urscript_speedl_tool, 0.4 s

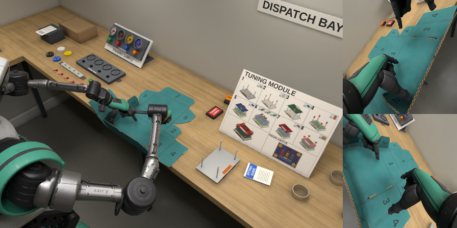R -58 928 912, 0 100 0, 8 0 100, 70, tips 15 -12 123, 15 101 125, 6 44 74, -10 40 66, -22 39 60. L -227 981 1006, -1 100 -3, -95 -2 -30, 70, tips 15 10 123, 16 -105 124, 6 -43 74, -10 -41 66, -22 -39 60. Base. Camera 1886, 0 68 73, 100 0 0

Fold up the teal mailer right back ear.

speedl(in_tool([-0.004, -0.004, -0.003, 0.00, 0.00, 0.00]), a=5) # right
rq_move(69) # right
set_thumb([0.000, 0.000, 0.000]) # right
set_index([0.000, 0.000, 0.000]) # right
set_middle([0.000, 0.000, 0.000]) # right
set_ring([0.000, 0.000, 0.000]) # right
set_little([0.000, 0.000, 0.000]) # right
speedl(in_tool([0.080, -0.003, 0.005, -0.13, 0.21, 1.27]), a=5) # left
rq_move(66) # left
set_thumb([0.000, 0.000, 0.000]) # left
set_index([0.000, 0.000, 0.000]) # left
set_middle([0.000, 0.000, 0.000]) # left
set_ring([0.000, 0.000, 0.000]) # left
set_little([0.000, 0.000, 0.000]) # left
set_base([0.000, 0.000, 0.000])
